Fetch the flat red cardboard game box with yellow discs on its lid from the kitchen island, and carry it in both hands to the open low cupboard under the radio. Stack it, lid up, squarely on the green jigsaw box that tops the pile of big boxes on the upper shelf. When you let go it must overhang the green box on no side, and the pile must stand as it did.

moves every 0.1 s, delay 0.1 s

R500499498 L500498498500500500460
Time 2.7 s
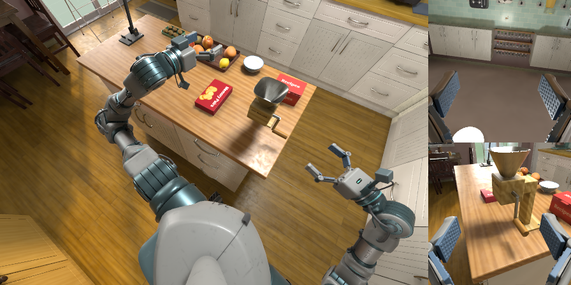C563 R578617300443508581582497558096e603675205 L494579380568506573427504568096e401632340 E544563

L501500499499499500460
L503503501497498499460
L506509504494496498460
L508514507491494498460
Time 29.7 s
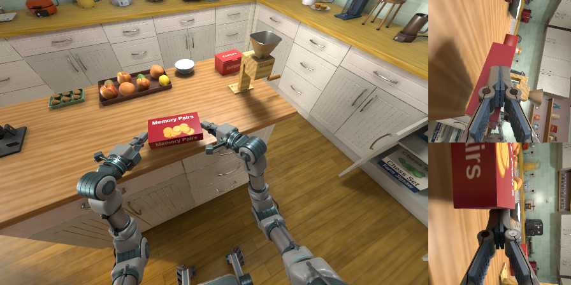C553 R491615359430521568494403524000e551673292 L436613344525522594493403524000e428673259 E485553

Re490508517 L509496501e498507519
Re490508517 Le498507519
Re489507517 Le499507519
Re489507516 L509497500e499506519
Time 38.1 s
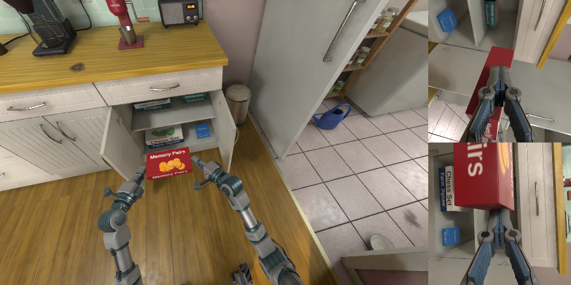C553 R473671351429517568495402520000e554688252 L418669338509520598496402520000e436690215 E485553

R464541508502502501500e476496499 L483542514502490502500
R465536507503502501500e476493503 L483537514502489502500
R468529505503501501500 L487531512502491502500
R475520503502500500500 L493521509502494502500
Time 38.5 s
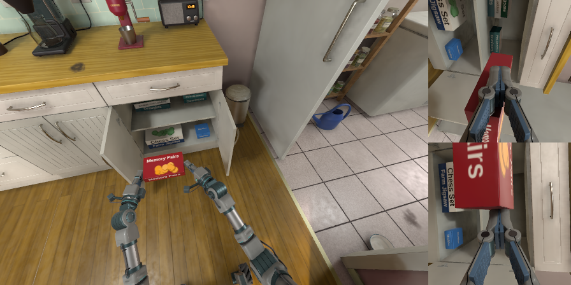C553 R462687356432514572497401516000e545686250 L407685343490517598497402517000e441690216 E485553

R481511500501499500500 L499512506501497501500
R487503498500499501500 L504504504
R490497497
hold
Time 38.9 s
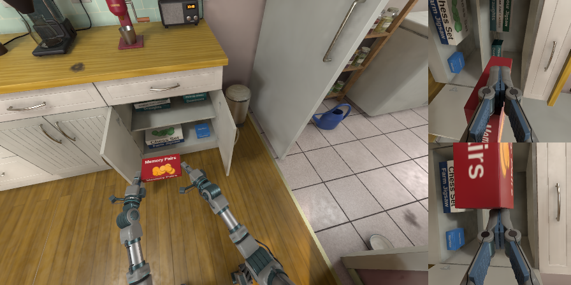C553 R460690357433515573496401516000e542685251 L405688344487517598498401517000e442690217 E485553

hold
R493495496501498501500 L510497502501502499500
R492494496 L510498501502502499500
R492494496502498502500 L511499501502502499500
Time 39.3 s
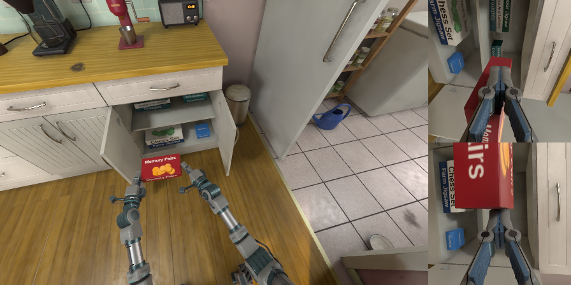C553 R460690357433514573497401516000e542685251 L405688344486516598497401516000e442690217 E485553

R492494496503498502500 L510499501503502499500
R492494496e498497505
Re495497504 L510498501
R491494496501498501500
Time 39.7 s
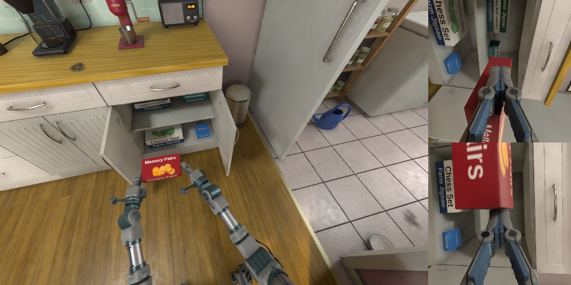C553 R460690357433512573497401513000e542686251 L405689344486514598497401514000e442690216 E485553

L511497502501503500500
hold
hold
hold
B503500500
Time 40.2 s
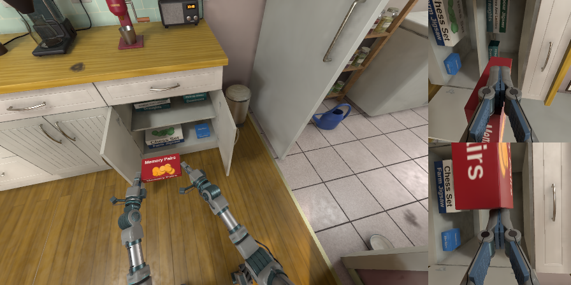C553 R460690357433511573497401513000e542686251 L405689344486513598498401513000e442691215 E485553

B509500500
B515500500
B522500500
B528500500
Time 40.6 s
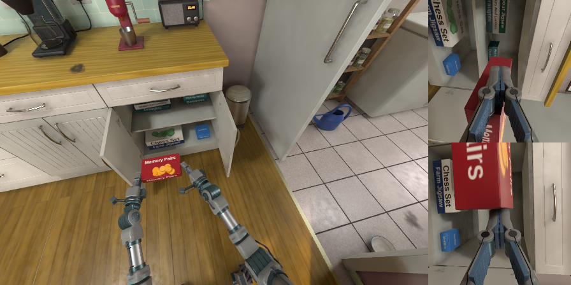C553 R460690357433511573497401513000e542686252 L405689344486513598498401513000e441691217 E485553

B534501500
B539501500
B544501500
B549500500
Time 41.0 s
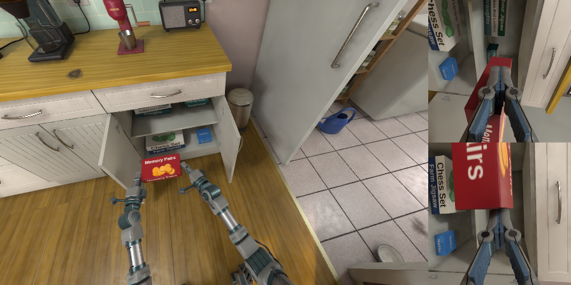C553 R460690357433511573497401513000e541686254 L405689344486513598498401513000e441691218 E485553

B554500499
B558501499
B561501500
B564501500
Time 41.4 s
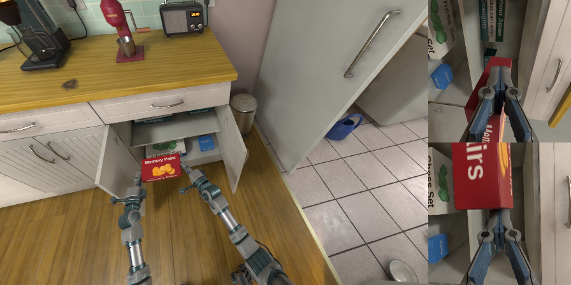C553 R460690357433511573497401513000e541686254 L405689344486513598498401513000e441691219 E485553

B567501500
B569501500
B570501500
B572501500
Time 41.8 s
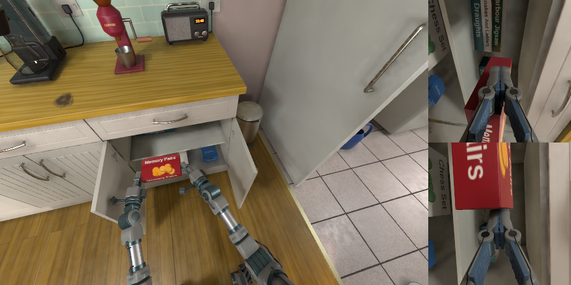C553 R460690357433511573497401513000e541686255 L405689344486513598498401513000e441691219 E485553

B573500500
B573500499
B571501499
B570501500
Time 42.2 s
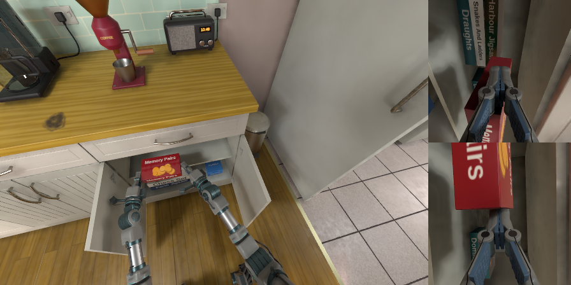C553 R460690356433511573497401513000e542685251 L405689344486513598498401513000e442691215 E485553

B569501500
B567501500
B564501500
B560501500
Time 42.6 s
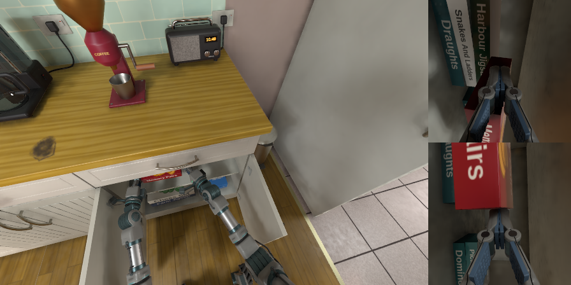C553 R460690356433511573497401513000e541685254 L405689344486513598498401513000e441690218 E485553

B556501500
B552500500
B548500500
B543500500
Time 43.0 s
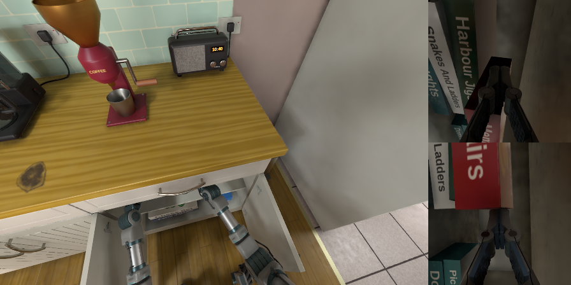C553 R460690356433511573497401513000e542685251 L406689344486513598498401513000e442691215 E485553

B538501499
B532501499
B526500500
B520500500
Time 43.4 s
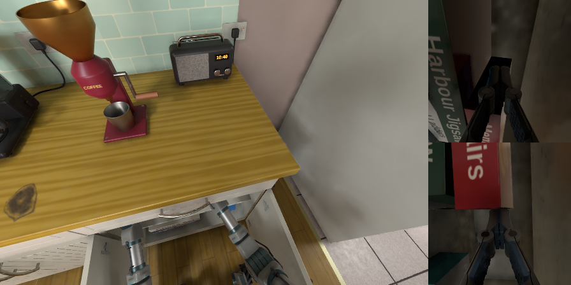C553 R460690356433512573497401513000e542685252 L406689343486513598498401513000e442690216 E485553

B514500500
B507500500
hold
R492494495
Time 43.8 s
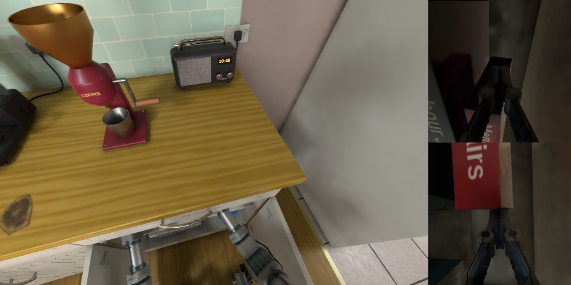C553 R460690356433511573497401513000e542686251 L406689344486513598498401513000e442691215 E485553

hold
hold
hold
hold
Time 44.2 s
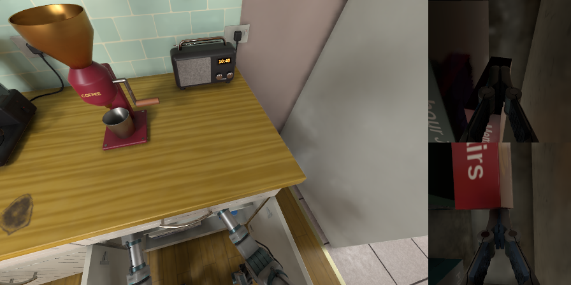C553 R460690357433511573497401513000e542686251 L405689344486513598498401513000e442691215 E485553

R489495497 L508497504
R486496498499498501500 L504497506500503499500
R481496501498499501500 L500497509499503499500
R477497503498499501500 L496498512498503499500
R475497504498499501500 L494499513498503499500
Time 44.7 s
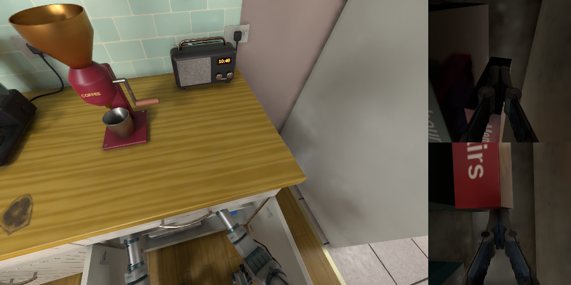C553 R456690359434513574497401515000e538683253 L401689347486515598497401515000e438689219 E485553

R475498504498500501500 L494500513498504499500
R478498502498500500500 L497500511498504499500
R482499499 L501501508
R487500497 L506503505
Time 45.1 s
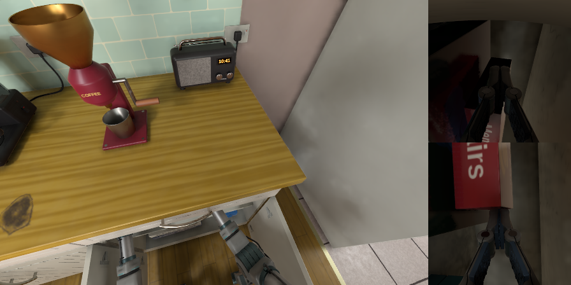C553 R451692361435515575497402518000e531679255 L396690351487518598497402518000e431685222 E485553

R490500497 L509503503
R492500496 L511502501
R492499496 L511502501
hold
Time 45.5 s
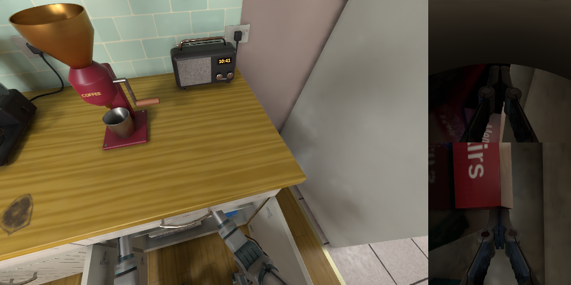C553 R450694362435515575497402518000e532679256 L395693351487518598497402517000e430685222 E485553

R491497496
hold
hold
R493496496 L509499501
R495496496 L507498501
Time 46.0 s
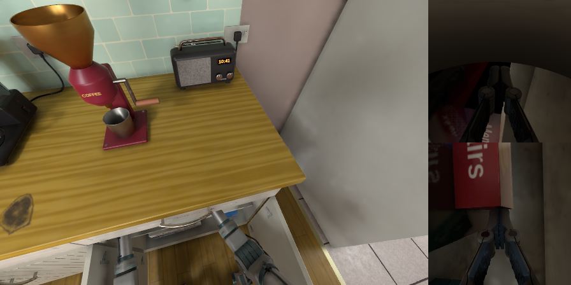C553 R450695362435515575497402518000e532679257 L395693352488517598497402517000e429685222 E485553

R498495496 L505497501
R502494496 L503494501501501500500
R505492496500499501500 L501489500504500500500
R508491496 L499484500506499501500
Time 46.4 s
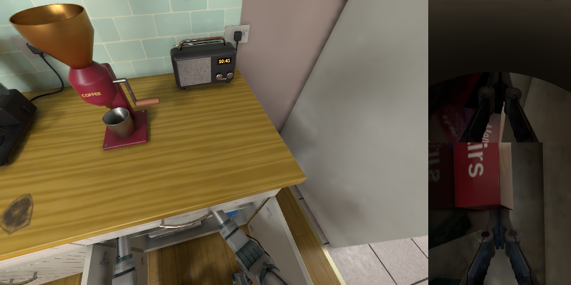C553 R451694361434515574497402518000e534680255 L395692352489516598497401516000e428684222 E485553

R510493495 L497485500506498501500
R511495495 L498486500506498501500
R508495497 L499489500505498501500
R505495498 L500492499503499501500
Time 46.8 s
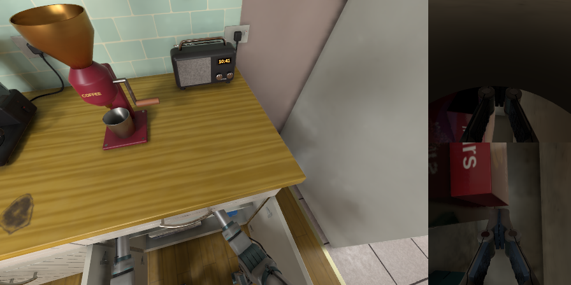C553 R455692359434515574498402518000e536682253 L394686352486507599498400506000e427684222 E485553

L500494499
hold
hold
hold
